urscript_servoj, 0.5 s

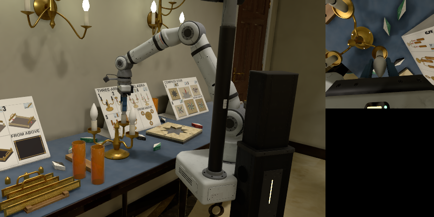R joints -43 26 94 0 60 135, 465 374 991, 1 0 -100, 100 -3 1, 34. Torso joints 449. Base. Camera -933 681 1333, 91 -34 -23, -34 -94 4
servoj([-0.7479, 0.4491, 1.6346, -0.0071, 1.0477, 2.3482])
rq_move(177)
set_torso([0.449])
set_base([0.000, 0.000, 0.0000])

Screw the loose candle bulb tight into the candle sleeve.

servoj([-0.7476, 0.4501, 1.6333, -0.0060, 1.0494, 2.3473])
rq_move(142)
